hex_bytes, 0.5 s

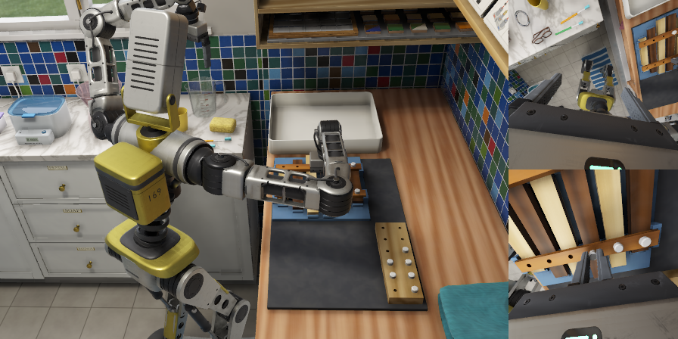R 170 1057 1295, 0 100 0, 100 0 -6, 14. L -229 705 1515, 0 100 0, 79 0 -62, 110. Base. Camera 1132, -3 60 80, 100 6 0

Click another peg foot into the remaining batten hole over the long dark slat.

7FE80492E800800800FF9800800800800800800000800800800
